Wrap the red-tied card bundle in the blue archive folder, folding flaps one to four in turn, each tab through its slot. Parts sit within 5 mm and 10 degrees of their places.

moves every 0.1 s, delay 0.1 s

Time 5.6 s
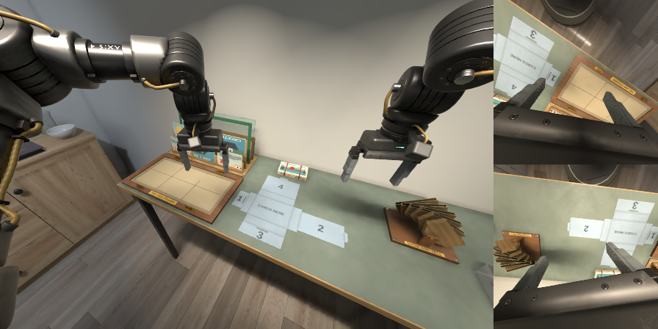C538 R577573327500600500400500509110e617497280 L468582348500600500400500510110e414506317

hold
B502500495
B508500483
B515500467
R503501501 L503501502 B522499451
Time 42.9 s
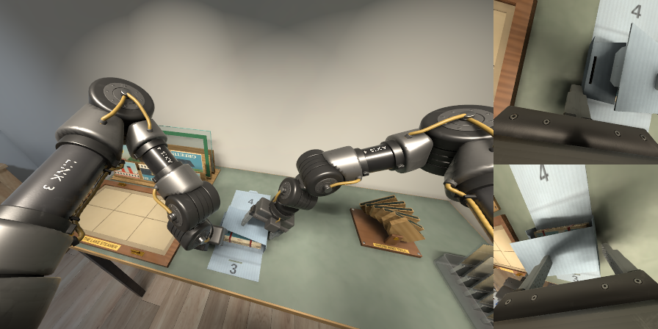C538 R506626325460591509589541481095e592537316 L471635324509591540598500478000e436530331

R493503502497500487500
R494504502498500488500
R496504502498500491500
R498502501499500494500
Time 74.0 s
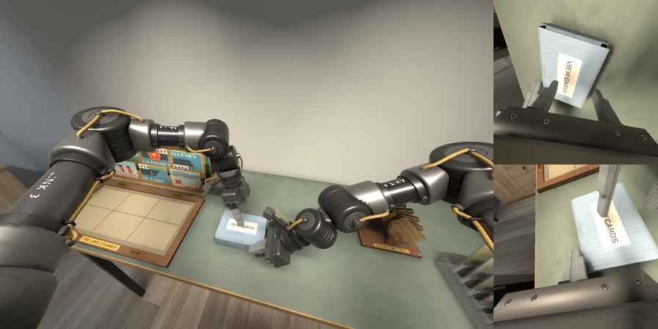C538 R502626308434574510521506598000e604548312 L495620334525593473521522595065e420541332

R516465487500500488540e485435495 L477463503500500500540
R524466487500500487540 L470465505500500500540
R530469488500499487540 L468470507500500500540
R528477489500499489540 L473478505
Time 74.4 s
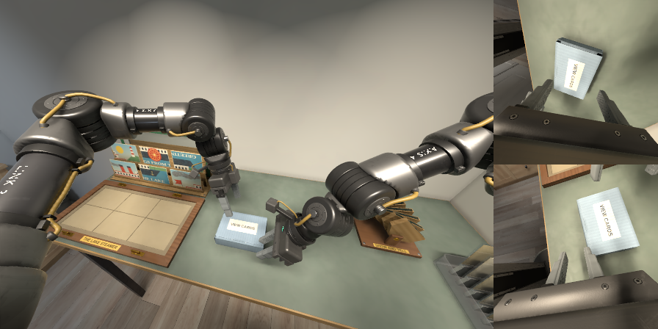C538 R510614304445583510522502598039e601529310 L487608336526593474521521596092e414534329

R521485493500499492540 L480485504
R512493496500500495540 L489493503
R504498499500500498535
R501500500
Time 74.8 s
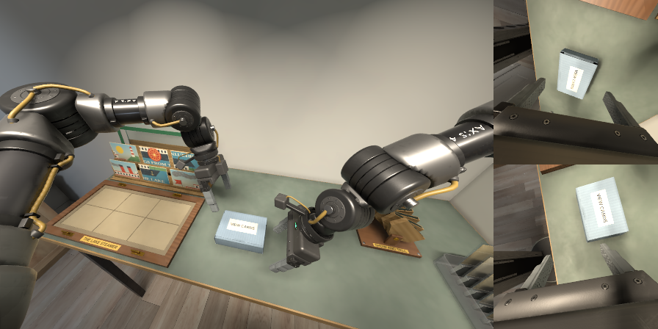C538 R517609302454588510521500598104e601515304 L479602338526593474521521595110e406530326

L500501500
hold
hold
hold
L500500499
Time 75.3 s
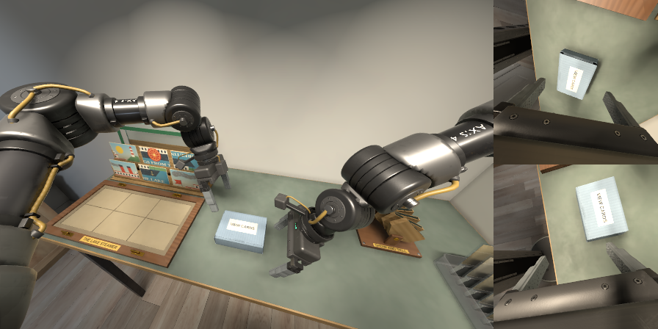C538 R517609301454588510521500598110e601515304 L479602337526593474521521595110e407530326

R500500499
hold
hold
hold
hold
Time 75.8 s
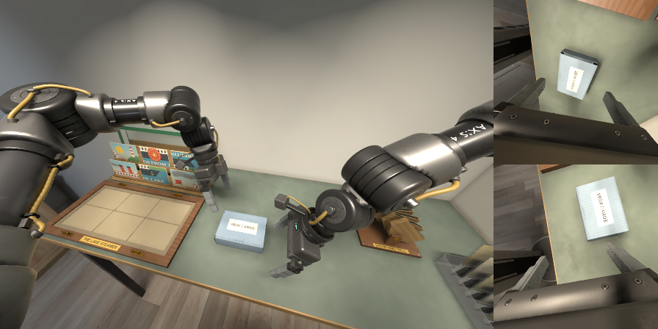C538 R517609301454588510521500598110e601515304 L479602337526593474521521595110e406530326

hold
hold
hold
hold
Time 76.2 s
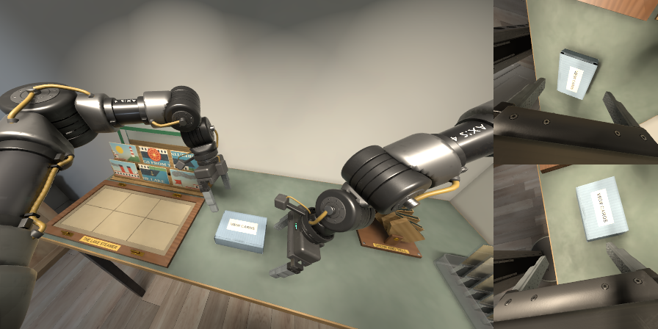C538 R517609301454588510521500598110e601515304 L479602337526593474521521595110e406530326

hold
hold
hold
hold
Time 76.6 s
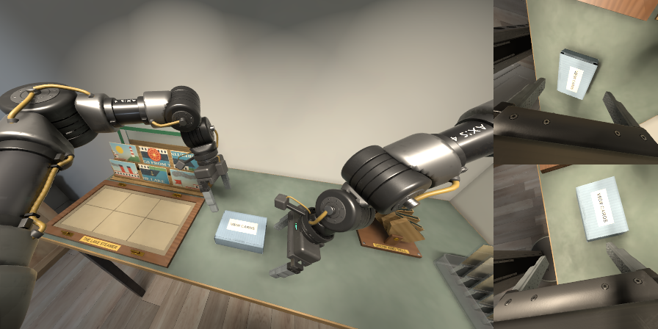C538 R517609301454588510521500598110e601515304 L479602337526593474521521595110e406530326

done
